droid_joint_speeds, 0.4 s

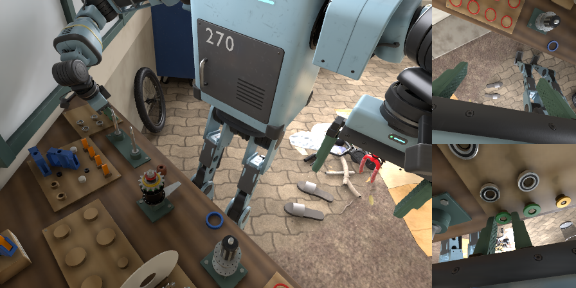R joints 47 67 -69 107 84 -86 49, 266 -366 848, -39 9 -92, -23 -97 0, 24. L joints -10 107 27 126 109 -88 42, 307 380 1149, 0 0 -100, 0 -100 0, 110. Torso joints 520. Base. Camera 626 336 1427, -60 -40 -69, -62 78 8

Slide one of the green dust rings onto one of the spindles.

[0.13, 0.04, 0.10, 0.27, 0.13, -0.21, 0.23, 1.00, 0.00, 0.00, 0.00, 0.00, 0.00, 0.00, 0.00, 0.00, 0.000, 0.000, 0.000, 0.000]
